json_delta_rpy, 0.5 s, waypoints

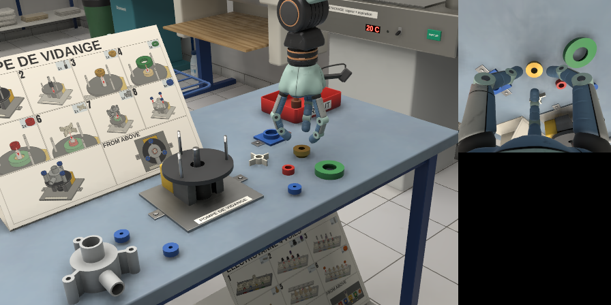R 466 22 55, -1 0 -100, -49 87 1, 46, tips 0 -31 146, 27 16 147, -27 15 147. Base. Camera -247 751 514, 72 -54 -44, -62 -78 -5

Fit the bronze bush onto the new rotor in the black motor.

{"arm": {"position": {"x": 1.0, "y": -0.1, "z": -34.7}, "rotation": {"roll": -0.1, "pitch": -0.2, "yaw": 0.0}, "thumb": {"thumb_x": 0.0, "thumb_y": -0.1, "thumb_z": 0.0}, "index": {"index_x": 0.0, "index_y": 0.1, "index_z": 0.0}, "middle": {"middle_x": -0.1, "middle_y": 0.1, "middle_z": 0.0}}, "base": {"forward": 0.1, "left": 0.0, "turn_left": 0.0}}
